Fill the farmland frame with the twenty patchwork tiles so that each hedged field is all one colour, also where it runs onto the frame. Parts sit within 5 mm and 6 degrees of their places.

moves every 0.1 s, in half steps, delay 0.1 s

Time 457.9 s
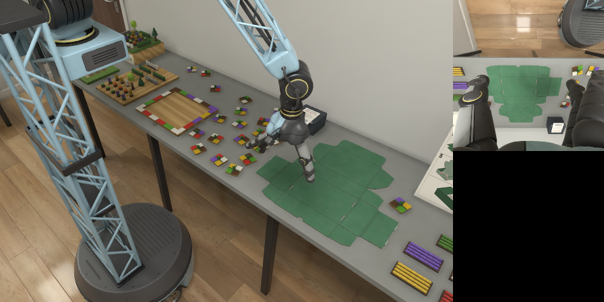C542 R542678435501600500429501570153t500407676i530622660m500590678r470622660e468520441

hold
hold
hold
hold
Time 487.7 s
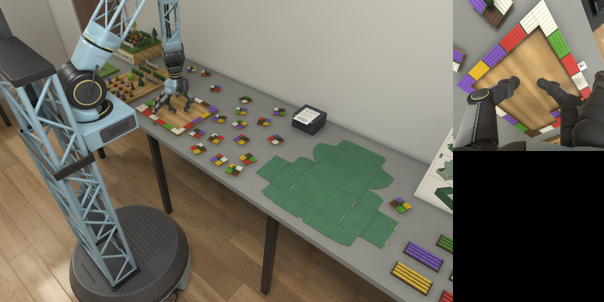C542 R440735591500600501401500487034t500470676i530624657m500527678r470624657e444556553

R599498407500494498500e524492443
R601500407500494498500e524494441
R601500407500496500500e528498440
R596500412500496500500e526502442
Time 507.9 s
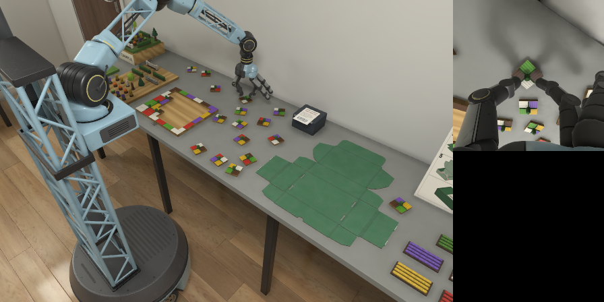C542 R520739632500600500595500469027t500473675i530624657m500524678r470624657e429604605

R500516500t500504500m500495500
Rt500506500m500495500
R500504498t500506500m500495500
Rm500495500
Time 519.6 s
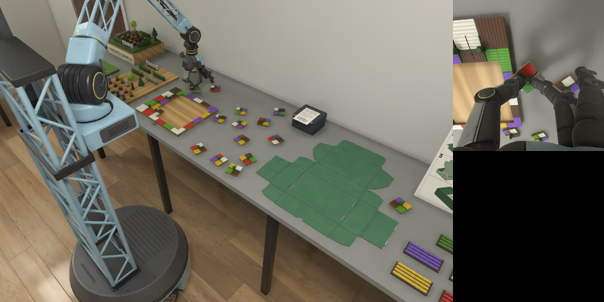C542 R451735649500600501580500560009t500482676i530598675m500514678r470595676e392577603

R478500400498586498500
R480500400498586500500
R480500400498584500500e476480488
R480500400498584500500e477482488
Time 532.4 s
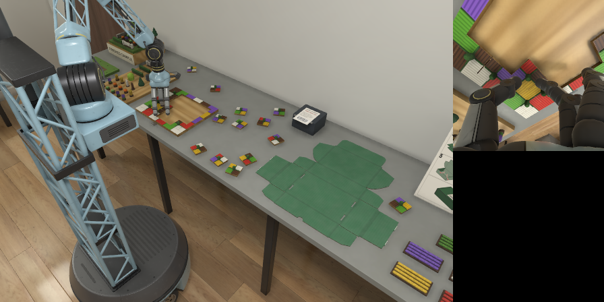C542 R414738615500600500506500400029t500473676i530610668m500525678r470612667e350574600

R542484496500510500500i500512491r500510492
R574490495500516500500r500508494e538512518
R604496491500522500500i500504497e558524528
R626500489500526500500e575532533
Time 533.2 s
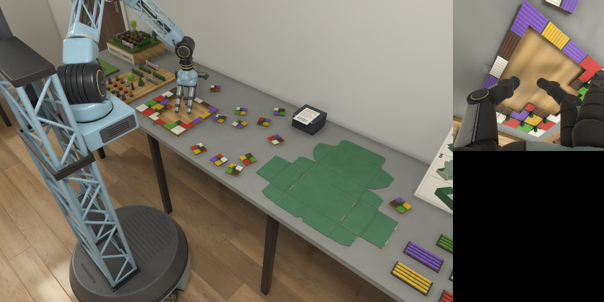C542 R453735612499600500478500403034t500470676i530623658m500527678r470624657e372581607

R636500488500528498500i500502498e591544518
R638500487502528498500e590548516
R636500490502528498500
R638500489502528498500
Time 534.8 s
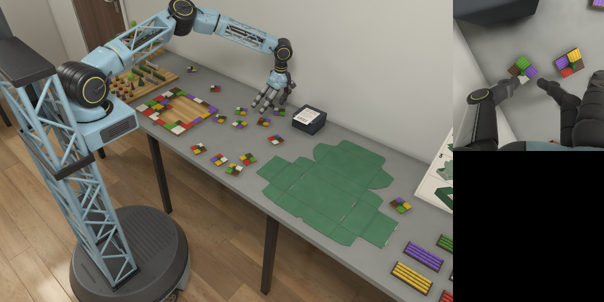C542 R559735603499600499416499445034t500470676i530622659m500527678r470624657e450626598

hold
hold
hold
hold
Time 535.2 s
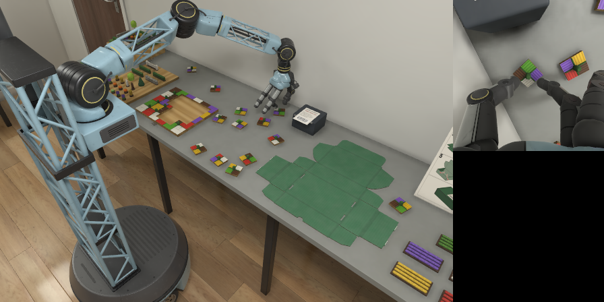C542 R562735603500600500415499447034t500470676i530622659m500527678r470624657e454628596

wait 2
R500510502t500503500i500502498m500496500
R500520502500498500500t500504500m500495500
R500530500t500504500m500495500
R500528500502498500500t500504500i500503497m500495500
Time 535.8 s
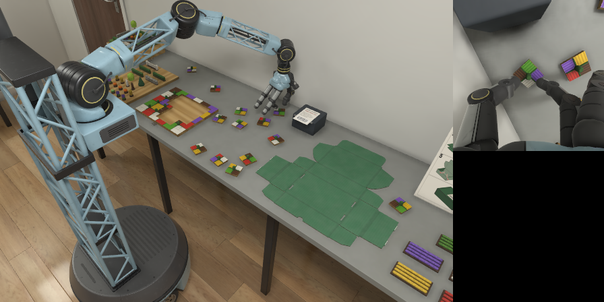C542 R562737603500600500416500446029t500472676i530622660m500525678r470624657e454629596

R500524500t500504500m500495500
R500516500t500504500m500495500
R500508500t500504500m500495500
Rt500504500m500495500
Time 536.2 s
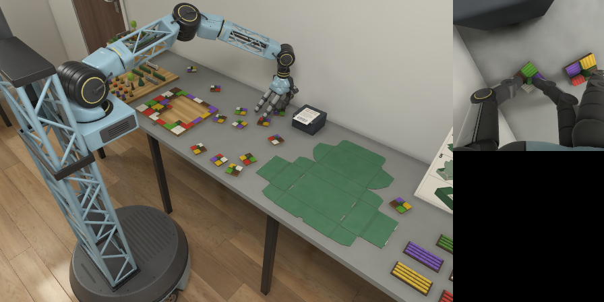C542 R562742603500600500416500445019t500477676i530621660m500519678r470624657e455631595

R500500500t500504500m500495500
Rt500504500m500495500
R498498500t500500501m500498499
R498496500t500502499i500502498m500494497r500499501
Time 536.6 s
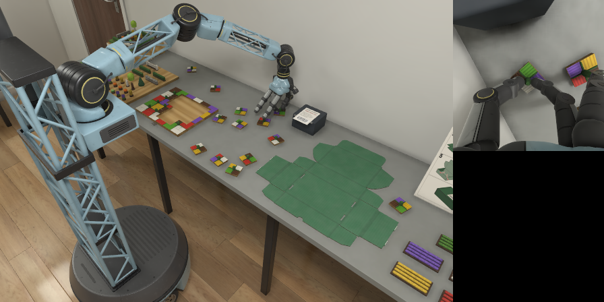C542 R562742603500600500416500445011t500480676i530621660m500515679r470624657e455632595

R498488500t500505497i500499501m500490495r500495504
R496478501500496500500t500507496i500494504m500489495r500491507
R483460505500488500500t500507497i500492506m500490496r500492506
R461450511500478500500t500507498i500492506r500492506e462456523
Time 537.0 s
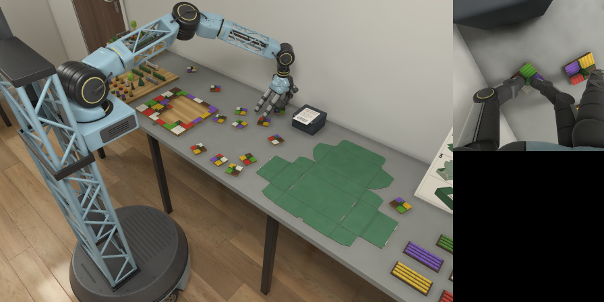C542 R562740603500600500417500445010t500480675i530618663m500513677r470619662e454630596

R430458519500460500500i500492505r500492505e433444536
R401478524498442500500i500492505r500492505
R381492530498432500500i500493504r500492505
R372496533498426500500i500492504r500492505
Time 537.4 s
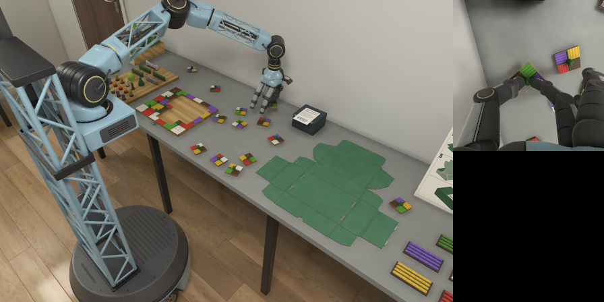C542 R549733607500600501435501424009t500481675i530607670m500513677r470609668e442618602

R368500534498422502500i500493504r500492505e404436530
R366500534498422502500i500494503r500491504
R368500532498424502500i500495502
R368498532498424502500r500495502
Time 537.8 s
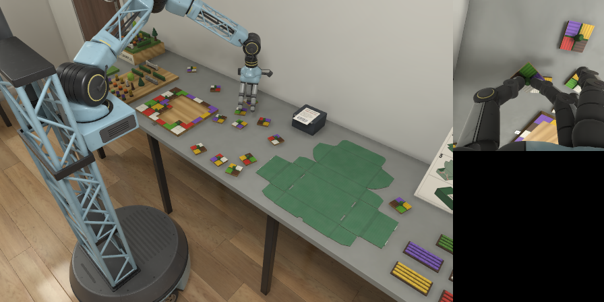C542 R522732613501600501483501401009t500481675i530599674m500513677r470600674e423604608

R368500532498424500500i500497501e417440501
R368500534500422500500e416444499
R368500534500422502500e424444493
R370498534498424502500
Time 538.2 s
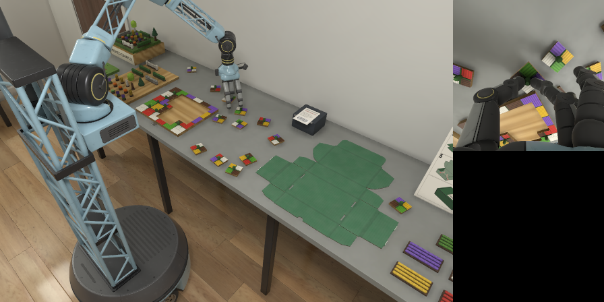C542 R494732620501600500538500407009t500481675i530595676m500513677r470595676e405590608

R370500534498424502500
R368500534498424502500
R368500532500424502500
R370500532500424500500e439460478
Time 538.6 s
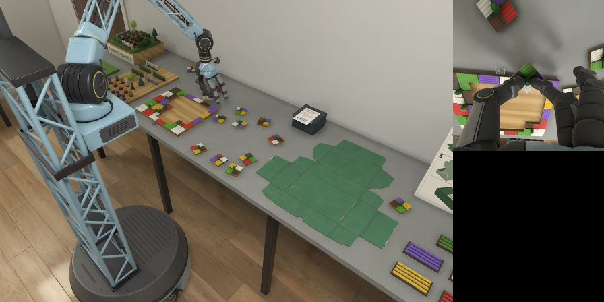C542 R467732627500600500581500441009t500481675i530595676m500513677r470595676e391579605

R377502530500428500500e444468482
R387506528498436502500e453478486
R417512523498452502500e472488493
R446518514500468502500e486498501
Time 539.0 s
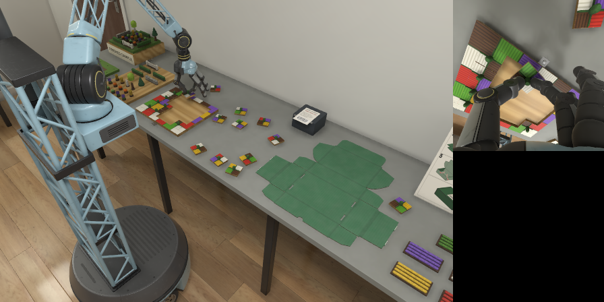C542 R441733634501600500599499489009t500481675i530595676m500513677r470595676e380572601

R473516507500484502500e498502502
R490512502500494502500e505504503
hold
hold
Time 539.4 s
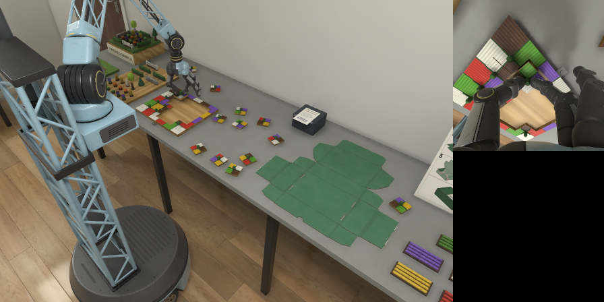C542 R433736635500600500600500505009t500481675i530595676m500513677r470595676e378572601

hold
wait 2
R504504497
R504508497
R504514497
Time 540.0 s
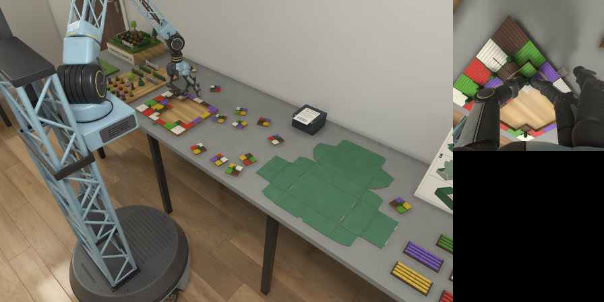C542 R434737635500600500600500505009t500481675i530595676m500513677r470595676e379572601

R500516500500498500500
R500516500
R500514500
R499508504
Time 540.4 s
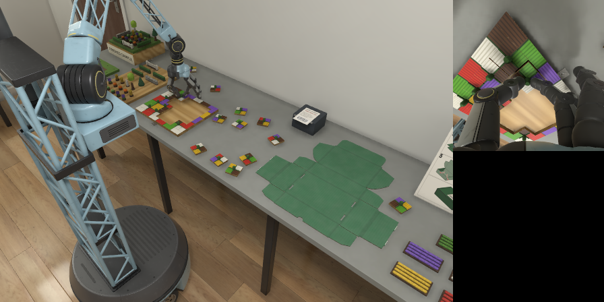C542 R434740635500600500600500506009t500481675i530595676m500513677r470595676e380574603

R499504508
R499502508
hold
hold
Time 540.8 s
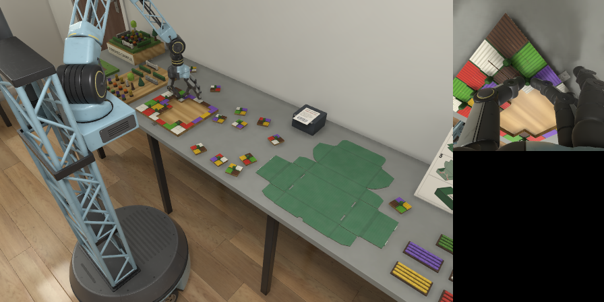C542 R434741636500600500600500506009t500481675i530595676m500513677r470595676e380575604

R500500502t500506498m500493498
R500498502t500502499m500498499
Rt500499500m500501500
hold
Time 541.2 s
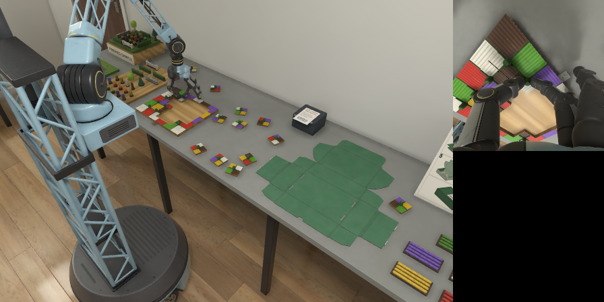C542 R434741636500600500600500506010t500480675i530595676m500514678r470595676e380575603

R500498500t500499500
R500494500t500499500m500501500
R500486500t500497500m500503500
R500480500t500493500i500510495m500509500r500510495
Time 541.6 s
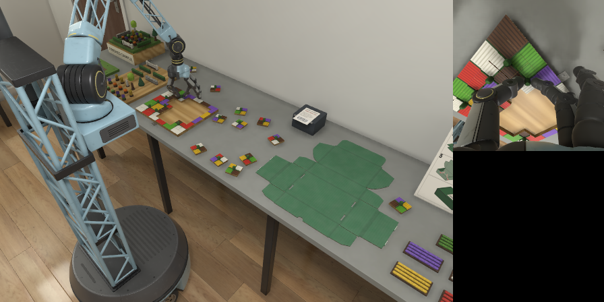C542 R434740637500600500600500506013t500479676i530595676m500515678r470595676e380575603

R500480500t500490500i500519489m500511500r500517491
R500484502500498500500t500493500i500520488m500509500r500517490
R501486514500488500500t500497500i500518488r500516489
R504486532500474500500i500511492r500513490
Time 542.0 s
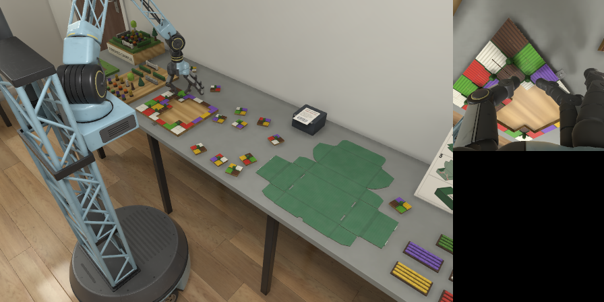C542 R434736637500600500600500507032t500471676i530614666m500526678r470611667e379572602

R504490558500452500500i500508494m500501500r500510493
R507496582500434500500r500507495e511524516
R508500598500422500500i500503497e516532521
R509500604500416500500i500501499e524536522
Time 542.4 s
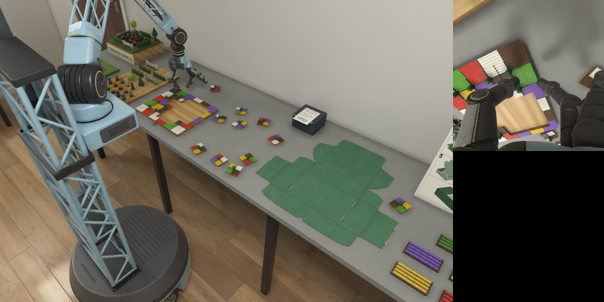C542 R435735650500600500590500543034t500470676i530624658m500527678r470624657e380574603

R509500606500414500500e532536521
R509500606502414500500e536540522
R507500606502414502500e538544522
R507500606502414502500r500501499
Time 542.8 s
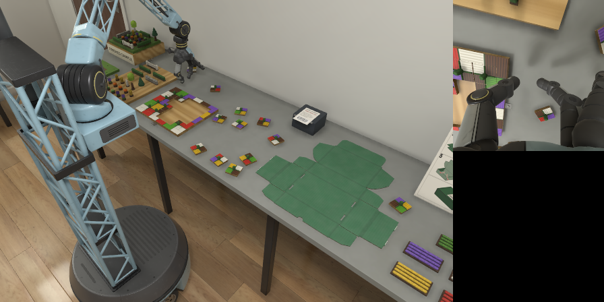C542 R436735672500600499548501588034t500470676i530625657m500527678r470624658e386583608

R509500606502414500500
R509500608502414500500
R509500608502414502500
R509502606502414502500r500502498
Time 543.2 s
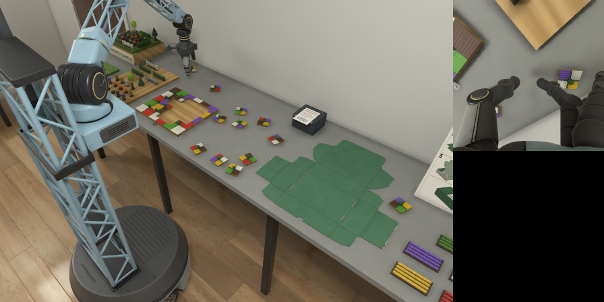C542 R438734695501600499487501599034t500470676i530625657m500527678r470623658e394594613

R508502600502418502500
R506500592502426502500e529588523
R507500570502444500500e520574519
R502502546502462500500e512554512
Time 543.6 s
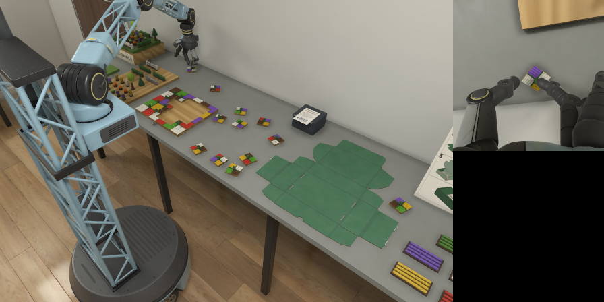C542 R440734715500600499436501577034t500470676i530625657m500527678r470623659e403612618

R500500522502480500500
R501500508
hold
R500500500
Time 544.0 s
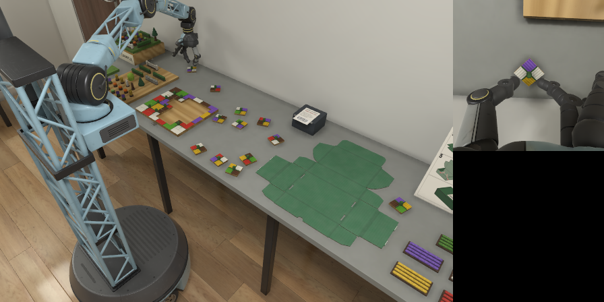C542 R440735719500600499426501568034t500470676i530625657m500527678r470623659e405620619

hold
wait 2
R498510500t500503500m500497500r500502498
R498520498500498500500t500505500m500496500
R498530498500496502500m500496500
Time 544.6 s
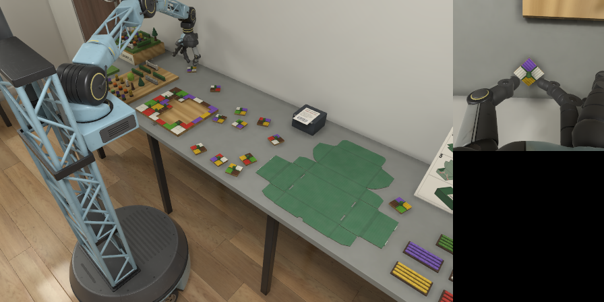C542 R440735719500600500427500568033t500471676i530625657m500527678r470623659e405620619

R498530498t500505500m500496500
R500524500502498500500t500505500m500496500
R498514500m500496500
R500506500t500504500m500496500
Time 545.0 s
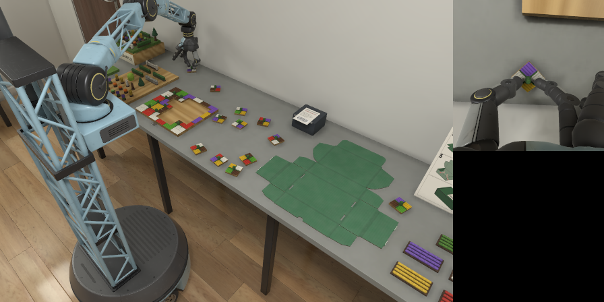C542 R439741719500600500425500566022t500476676i530625657m500522678r470622659e405623620

Rt500504500m500496500
Rt500504500m500496500
Rt500504500m500496500
Rt500504500m500496500
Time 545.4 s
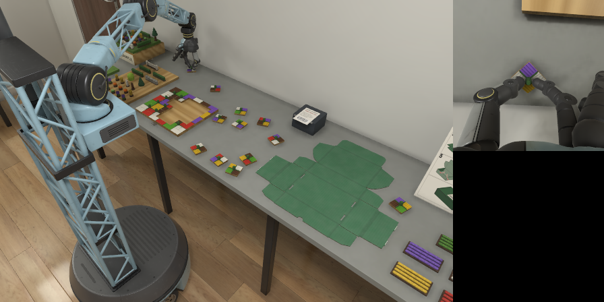C542 R439742719500600501425500566013t500481676i530625657m500517678r470622659e405624620

R500496498t500501499m500497499r500502498
R500486498t500504498i500496503m500493497r500500499
R499476496500502500500t500506497i500493506m500489495r500496503
R501460482500514500500t500507497i500493506r500493506
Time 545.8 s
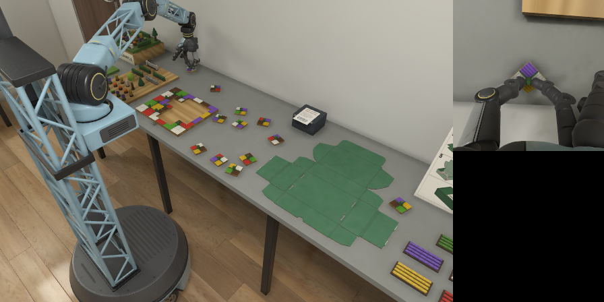C542 R439740719500600501425500566010t500482676i530622659m500515678r470620662e405623620

R503450463500528500500i500492506m500489496r500494505
R503460436500546500500t500507498i500492506r500495503
R503480416498560500500i500492506r500495503
R506494397498574500500i500492505e469412473
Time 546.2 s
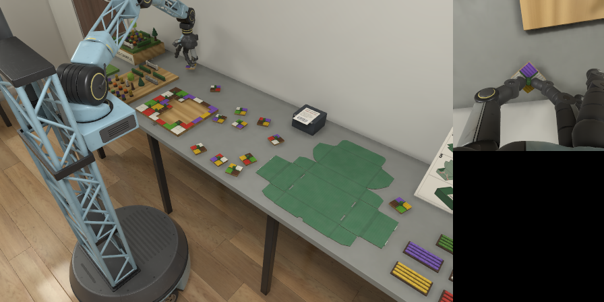C542 R440733710500600501444499583009t500483675i530613666m500515677r470609670e403609617

R506496385498582500500i500492505r500501499e464416472
R505496379500586500500i500492505e464420470
R505498379498588500500i500492505
R507500379498588500500
